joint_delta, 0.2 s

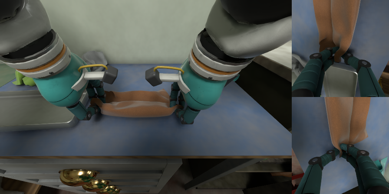R joints 71 44 -79 127 50 -88 99, 365 -82 850, 32 0 -95, 95 0 32, 0, tips 0 -10 146, 12 7 148, -12 5 148. L joints 112 44 -126 129 52 -51 123, 373 127 851, 33 0 -94, -94 1 -33, 0, tips 0 8 146, 12 -9 147, -12 -7 147. Torso joints 486. Base. Head 0 43. Camera 191 0 1049, 73 0 -68, 0 -100 0

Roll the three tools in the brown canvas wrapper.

R514506523474569507464500t500521489i500481490m500483491 L532507493476599551420500t500480489i500517493m500516493 B500500500
